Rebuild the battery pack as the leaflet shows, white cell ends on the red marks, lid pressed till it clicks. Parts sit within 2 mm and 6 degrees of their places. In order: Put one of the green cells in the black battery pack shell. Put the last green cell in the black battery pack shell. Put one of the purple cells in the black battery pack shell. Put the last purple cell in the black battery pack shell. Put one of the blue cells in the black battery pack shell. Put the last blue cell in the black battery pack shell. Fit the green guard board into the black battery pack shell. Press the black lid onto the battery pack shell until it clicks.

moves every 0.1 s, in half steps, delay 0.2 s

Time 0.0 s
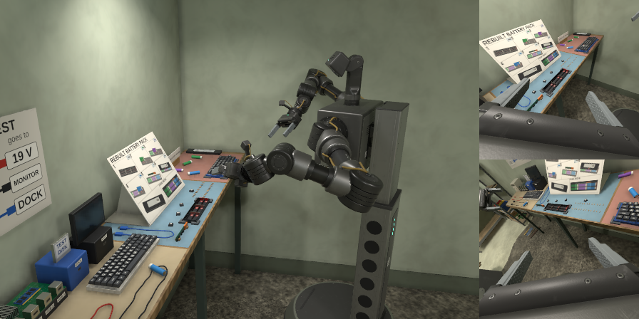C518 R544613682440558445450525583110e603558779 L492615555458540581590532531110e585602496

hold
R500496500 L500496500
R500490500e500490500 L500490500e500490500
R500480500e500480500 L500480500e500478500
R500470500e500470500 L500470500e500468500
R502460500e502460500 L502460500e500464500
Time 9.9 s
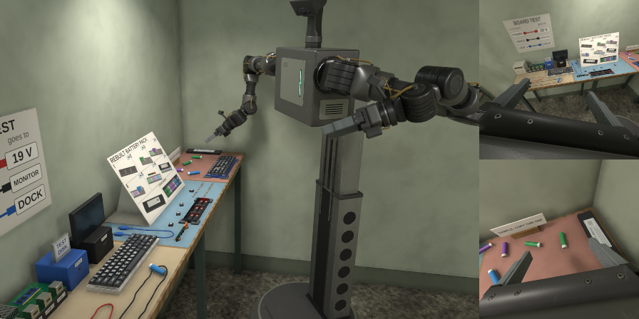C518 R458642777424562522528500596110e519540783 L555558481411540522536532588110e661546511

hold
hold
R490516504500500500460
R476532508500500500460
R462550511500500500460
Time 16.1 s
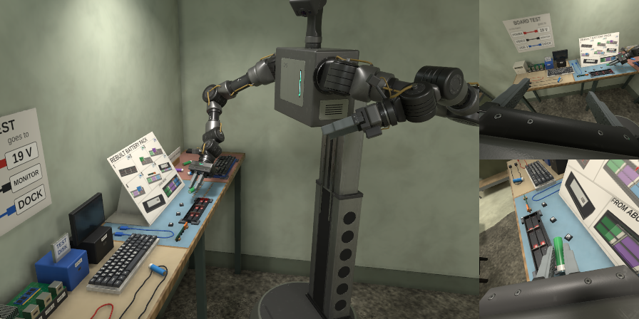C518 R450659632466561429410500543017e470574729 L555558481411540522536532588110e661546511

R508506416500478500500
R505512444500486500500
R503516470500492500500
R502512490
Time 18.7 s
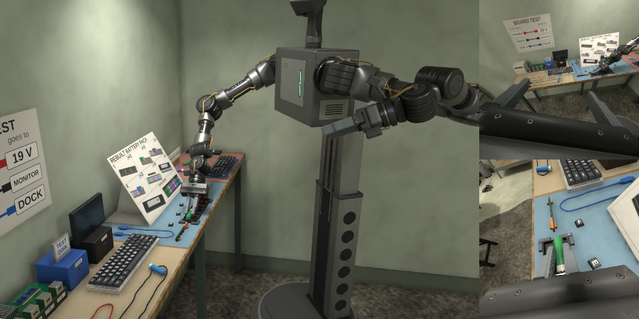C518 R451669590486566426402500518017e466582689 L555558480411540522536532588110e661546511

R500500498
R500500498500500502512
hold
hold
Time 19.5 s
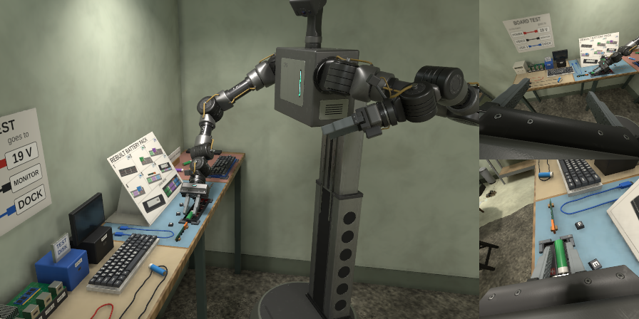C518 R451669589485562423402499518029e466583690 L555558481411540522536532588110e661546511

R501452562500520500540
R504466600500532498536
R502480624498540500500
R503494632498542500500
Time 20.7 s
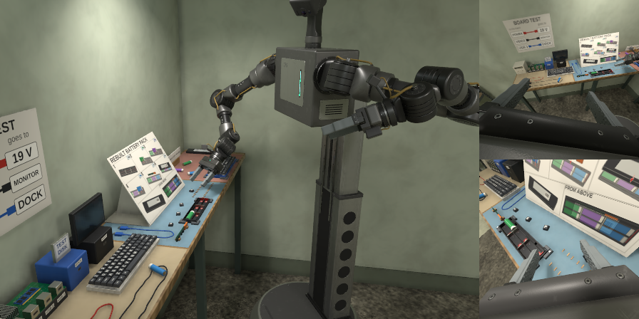C518 R452659651439562450437500578079e480581739 L555558480411540522536532588110e661546511

R491502640500546502500e545498549
R483502638500546502500e537490543
R471502637500548502500e527480539
R459500633502548500500e519472534
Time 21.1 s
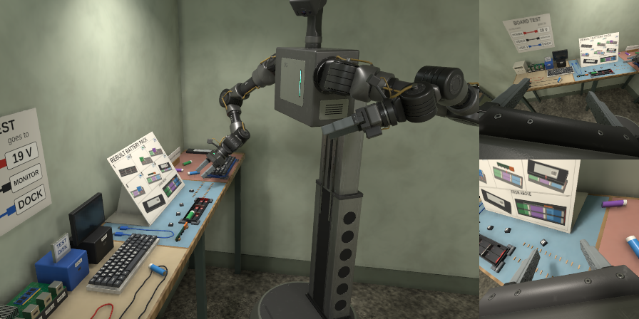C518 R452659681426562473466500594079e490581752 L555558481411540522536532588110e661546511

R453502633502546500500e513466532
R449500631500546500500e509462530
R450500627500546500500
R450498629502546500500
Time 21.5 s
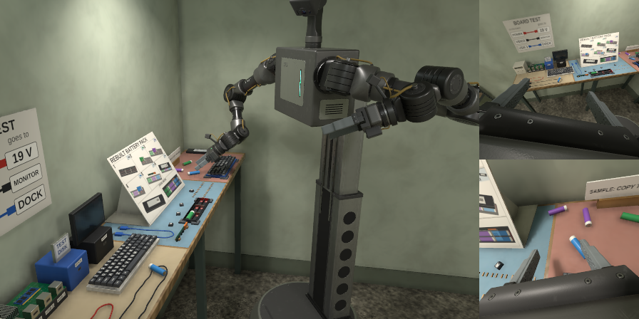C518 R444659710421562499499500600079e495575760 L555558481411540522536532588110e661546511

R452498627502544500500
R454500621500542500500
R460502605500538500500
R468506585500530498500
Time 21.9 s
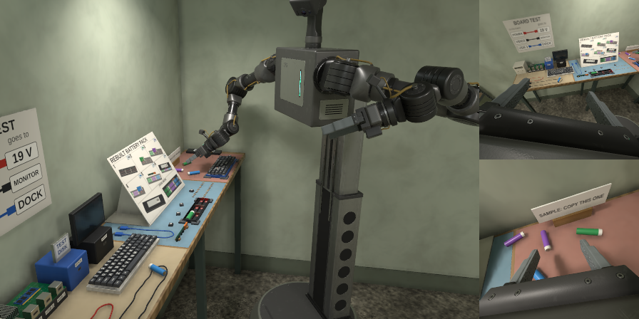C518 R433659737425561525532500595079e497567766 L555558481411540522536532588110e661546511

R481514554500520498500
R491516530500512498500
R496510510
R498504502500502500500
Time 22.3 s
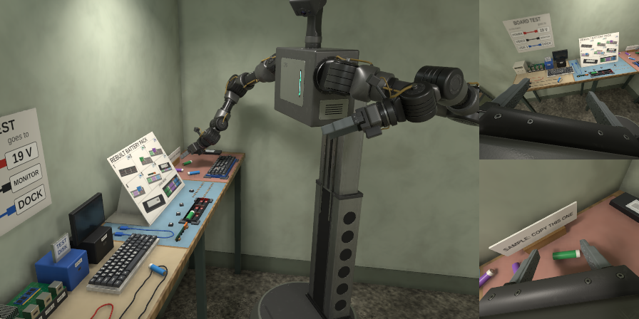C518 R426661755433561541552500585079e498566767 L555558481411540522536532588110e661546511

hold
hold
hold
hold
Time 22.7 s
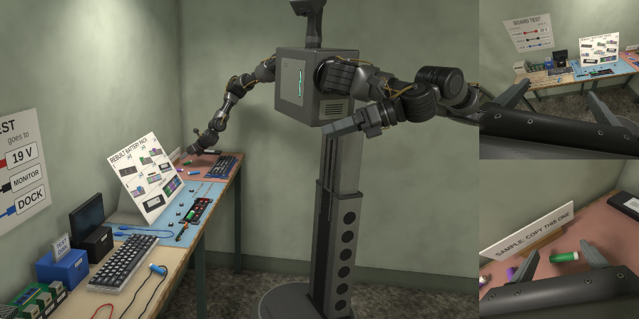C518 R426662757434562543555500584079e497567766 L555558481411540522536532588110e661546511

hold
R502518502500504500500
R502534506500506500500
R500536506500506500500
R498526504500506500500
R500514502
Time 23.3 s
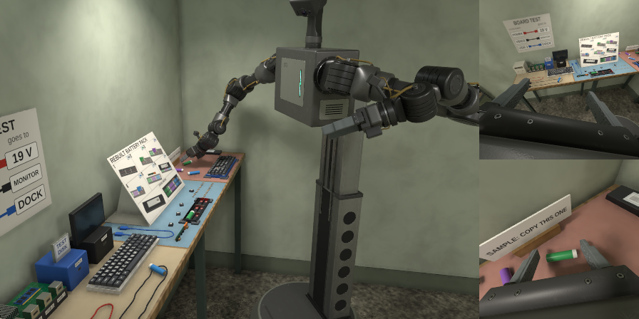C518 R426666757435562545556500583079e497570764 L555558481411540522536532588110e661546511

hold
R502500500
R502500500500500500476
R500500500
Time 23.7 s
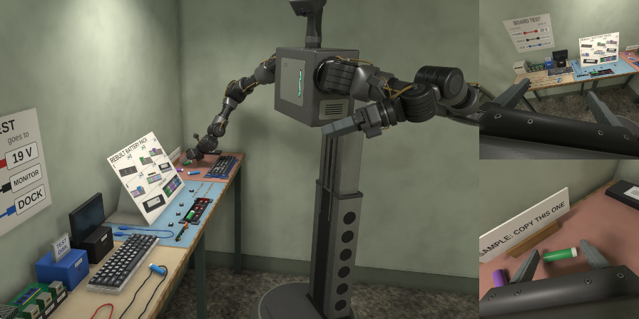C518 R426669758436561546559500581079e496573762 L555558481411540522536532588110e661546511

hold
hold
hold
hold
R502474492
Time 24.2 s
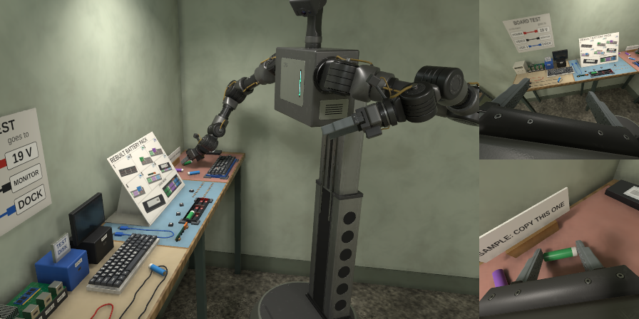C518 R426669758436561546559500581064e496573762 L555558481411540522536532588110e661546511

R508448478e502464520
R521448444500496500500e498470514
R536462405500492502500e492492498
R546480383500490502500e478512478
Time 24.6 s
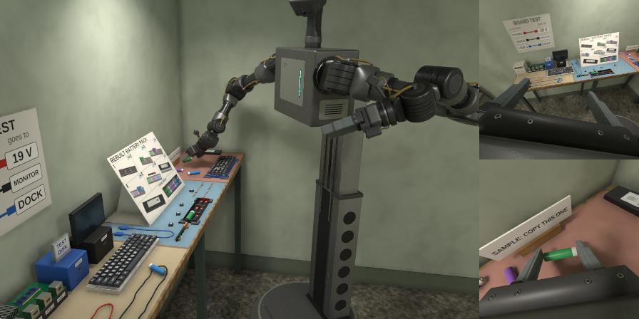C518 R427662755436562546558500581064e496569764 L554558481411540522536532588110e661546511

R548494373502490502500e459520457
R546502373502490500500e437520435
R546502373500490500500
R546500373500490502500
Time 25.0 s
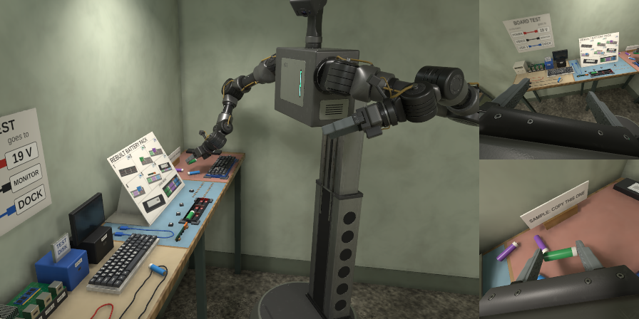C518 R436659733433561542553500585064e492570760 L555558481411540522536532588110e661546511

R548500373502490502500
R548500373502490500500
R545500369502490500500
R535500369500490502500
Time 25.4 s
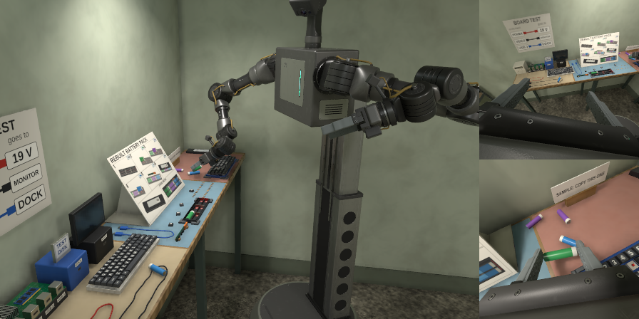C518 R445659706429560537546500589064e476573741 L554558481411540522536532588110e661546511

R521500368500490502500
R513500366500490500500
R507500366500490502500
R503500366500490502500
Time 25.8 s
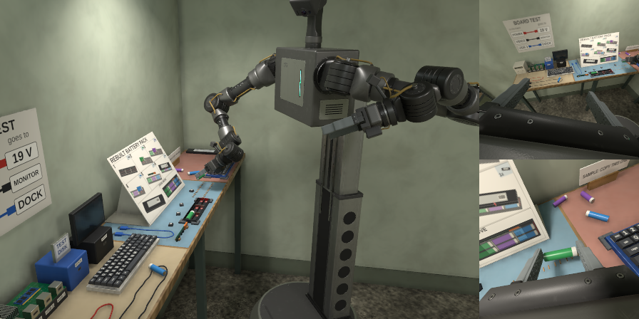C518 R453659675426560531539500592064e472584721 L555558481411540522536532588110e661546511

R503500364500488502500
R503498364500488502500e514528396
R505498364500488502500e518524392
R505498366500490500500e526522397
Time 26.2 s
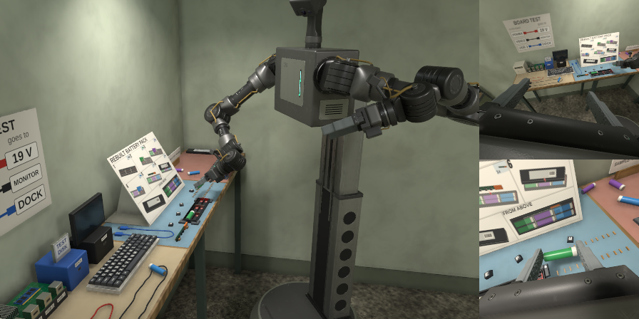C518 R454659646423558526532500595064e474593701 L555558481411540522536532588110e661546511

R503500364498490500500
R503500366498488500500
R503500370500488502500
R504500386500490502500
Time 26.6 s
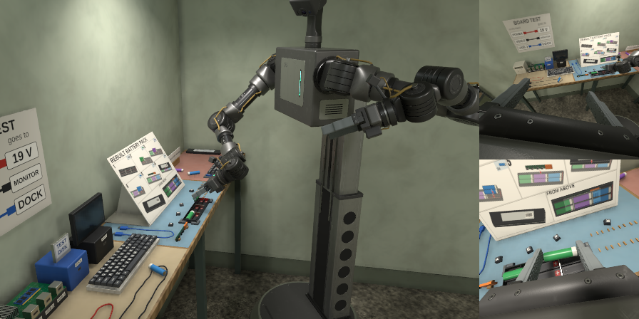C518 R455659617421558521525500597064e480598678 L555558480411540522536532588110e661546511

R504504408498492500500
R501510438498494500500
R499514466
R498512486
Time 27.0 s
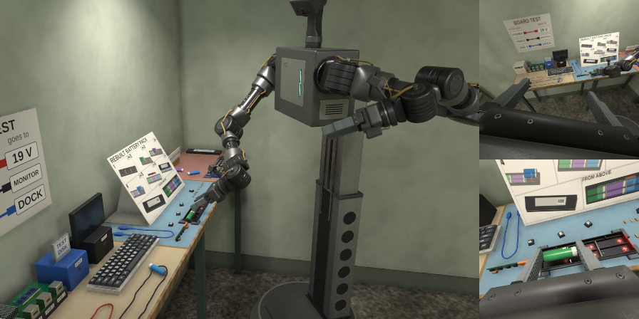C518 R456659596420558517520499598064e489599658 L555558480411540522536532588110e661546511

hold
hold
R500500502
hold
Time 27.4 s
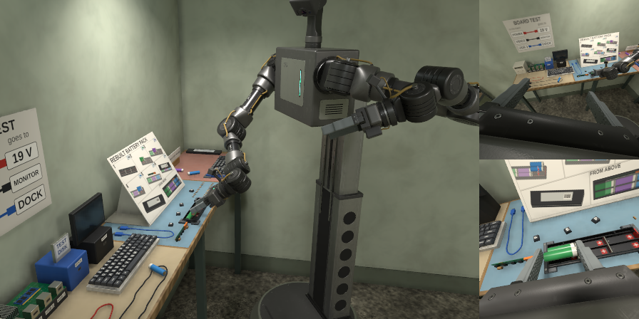C518 R456662591420558515518500598064e492600653 L555558481411540522536532588110e661546511

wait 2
R500514502
R500528502
R500530502
R500524500
